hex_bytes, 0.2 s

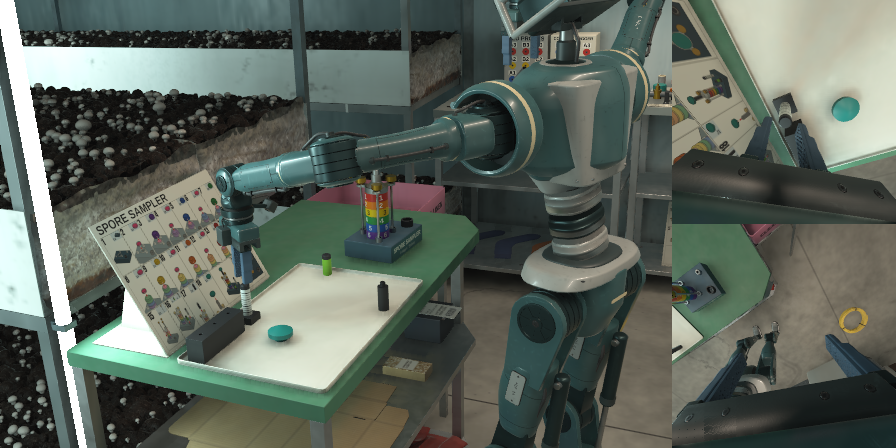R 454 337 2135, 0 100 0, 72 0 70, 110. L -235 681 1619, -1 100 0, 48 1 -88, 34. Base. Camera 1653, -2 34 94, 100 6 0

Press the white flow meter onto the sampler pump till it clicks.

80080080080080080000080D8068B9800800800C20800800800
